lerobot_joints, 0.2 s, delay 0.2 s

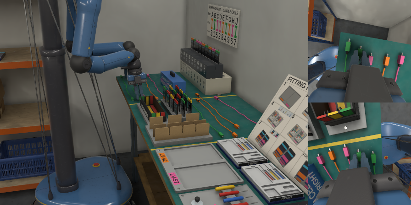R joints -25 -24 118 -11 -94 122, 285 -169 15, 8 -18 -98, -99 13 -10, 12. L joints -14 -15 108 -26 -95 94, 345 246 16, 6 43 -90, 99 -15 0, 12. Torso joints 738. Base. Camera -253 -1786 622, 34 87 -35, 93 -36 -1
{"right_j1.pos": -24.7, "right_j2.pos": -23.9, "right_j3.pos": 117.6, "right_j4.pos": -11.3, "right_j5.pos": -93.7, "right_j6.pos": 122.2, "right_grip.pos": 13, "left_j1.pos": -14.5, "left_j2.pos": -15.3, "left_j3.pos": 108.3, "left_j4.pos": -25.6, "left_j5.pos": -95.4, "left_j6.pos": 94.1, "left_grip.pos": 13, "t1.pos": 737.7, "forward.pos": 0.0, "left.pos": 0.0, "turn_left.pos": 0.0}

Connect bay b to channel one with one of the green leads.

{"right_j1.pos": -30.3, "right_j2.pos": -20.3, "right_j3.pos": 121.6, "right_j4.pos": -12.2, "right_j5.pos": -98.6, "right_j6.pos": 115.3, "right_grip.pos": 0, "left_j1.pos": -15.1, "left_j2.pos": -16.6, "left_j3.pos": 115.7, "left_j4.pos": -25.2, "left_j5.pos": -94.9, "left_j6.pos": 82.6, "left_grip.pos": 0, "t1.pos": 737.8, "forward.pos": 0.1, "left.pos": 0.0, "turn_left.pos": 0.0}
